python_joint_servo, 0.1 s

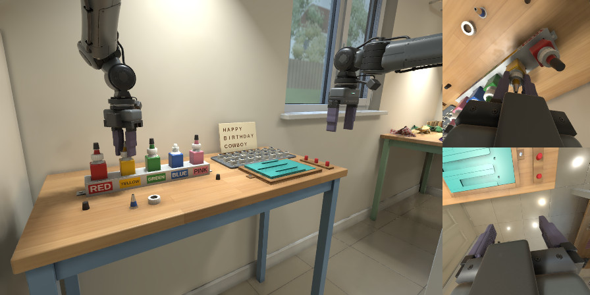R joints -38 -1 2 131 -2 -94 0, 219 -249 180, 0 0 -100, 0 -100 0, 94. L joints 42 35 -50 52 -70 -34 -144, 517 362 107, -1 0 -100, 78 63 0, 30. Torso joints 691. Base. Camera -165 485 269, 81 -55 -22, -56 -83 2
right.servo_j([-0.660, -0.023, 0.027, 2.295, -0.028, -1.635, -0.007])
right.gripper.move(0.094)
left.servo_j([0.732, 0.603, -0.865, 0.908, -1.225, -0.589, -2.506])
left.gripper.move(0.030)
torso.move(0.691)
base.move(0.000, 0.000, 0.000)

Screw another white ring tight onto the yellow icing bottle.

right.servo_j([-0.659, -0.023, 0.028, 2.295, -0.028, -1.635, -0.009])
left.servo_j([0.730, 0.606, -0.864, 0.912, -1.221, -0.581, -2.517])
left.gripper.move(0.041)
